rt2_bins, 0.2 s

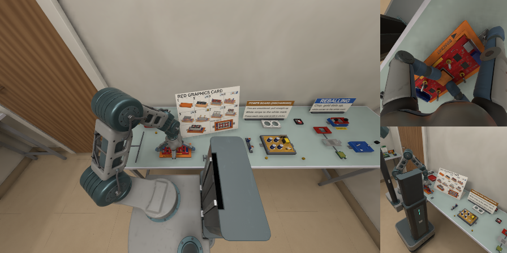R 35 -297 10, 0 0 -100, 2 -100 0, 21, tips 0 -19 127, 118 0 144, 0 20 127, -118 0 144. Base. Head -90 52. Camera -60 88 747, 0 -62 -79, -100 0 0

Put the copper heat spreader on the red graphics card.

0 128 128 128 128 128 128 224 128 128 129 127 128 128 128 130 130 129 128 130 128 128 128 128 128
